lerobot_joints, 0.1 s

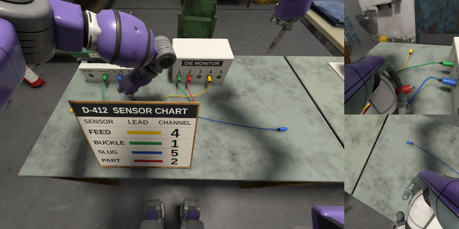R joints 140 48 -105 92 -99 93 50, 598 -316 321, 80 -31 -51, -57 -13 -81, 16, tips 17 25 106, 17 68 108, 6 43 74, -10 40 66. L joints 119 13 -123 81 -92 101 22, 517 169 73, 32 25 -91, 61 -79 -1, 3, tips 18 -34 106, 19 -58 108, 7 -45 62, -10 -43 55. Torso joints 439. Base. Head 0 59. Camera 151 0 487, 51 0 -86, 0 -100 0
{"right_j1.pos": 140.2, "right_j2.pos": 47.5, "right_j3.pos": -104.8, "right_j4.pos": 92.2, "right_j5.pos": -99.3, "right_j6.pos": 93.1, "right_j7.pos": 49.6, "right_grip.pos": 16, "right_thumb_x.pos": 17.1, "right_thumb_y.pos": 25.3, "right_thumb_z.pos": 106.3, "right_index_x.pos": 17.4, "right_index_y.pos": 68.3, "right_index_z.pos": 107.6, "right_middle_x.pos": 6.4, "right_middle_y.pos": 43.5, "right_middle_z.pos": 73.7, "right_ring_x.pos": -10.1, "right_ring_y.pos": 40.5, "right_ring_z.pos": 65.5, "left_j1.pos": 119.0, "left_j2.pos": 13.1, "left_j3.pos": -123.3, "left_j4.pos": 81.0, "left_j5.pos": -91.5, "left_j6.pos": 100.9, "left_j7.pos": 22.0, "left_grip.pos": 3, "left_thumb_x.pos": 18.4, "left_thumb_y.pos": -33.9, "left_thumb_z.pos": 106.0, "left_index_x.pos": 19.4, "left_index_y.pos": -57.7, "left_index_z.pos": 108.0, "left_middle_x.pos": 6.6, "left_middle_y.pos": -45.4, "left_middle_z.pos": 62.5, "left_ring_x.pos": -9.9, "left_ring_y.pos": -43.2, "left_ring_z.pos": 55.2, "t1.pos": 439.4, "forward.pos": 0.0, "left.pos": 0.0, "turn_left.pos": 0.0, "pan.pos": 0.1, "tilt.pos": 59.1}

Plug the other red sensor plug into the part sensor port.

{"right_j1.pos": 140.2, "right_j2.pos": 47.5, "right_j3.pos": -104.8, "right_j4.pos": 92.2, "right_j5.pos": -99.3, "right_j6.pos": 93.1, "right_j7.pos": 49.7, "right_grip.pos": 16, "right_thumb_x.pos": 17.0, "right_thumb_y.pos": 25.1, "right_thumb_z.pos": 106.3, "right_index_x.pos": 17.4, "right_index_y.pos": 68.4, "right_index_z.pos": 107.5, "right_middle_x.pos": 6.4, "right_middle_y.pos": 43.5, "right_middle_z.pos": 73.8, "right_ring_x.pos": -10.1, "right_ring_y.pos": 40.7, "right_ring_z.pos": 65.7, "left_j1.pos": 120.1, "left_j2.pos": 14.5, "left_j3.pos": -125.2, "left_j4.pos": 85.6, "left_j5.pos": -97.1, "left_j6.pos": 97.6, "left_j7.pos": 17.0, "left_grip.pos": 0, "left_thumb_x.pos": 19.4, "left_thumb_y.pos": -42.2, "left_thumb_z.pos": 101.8, "left_index_x.pos": 20.5, "left_index_y.pos": -48.3, "left_index_z.pos": 102.7, "left_middle_x.pos": 6.6, "left_middle_y.pos": -45.1, "left_middle_z.pos": 62.0, "left_ring_x.pos": -9.9, "left_ring_y.pos": -43.0, "left_ring_z.pos": 55.6, "t1.pos": 439.4, "forward.pos": 0.0, "left.pos": 0.0, "turn_left.pos": 0.0, "pan.pos": 0.1, "tilt.pos": 59.1}
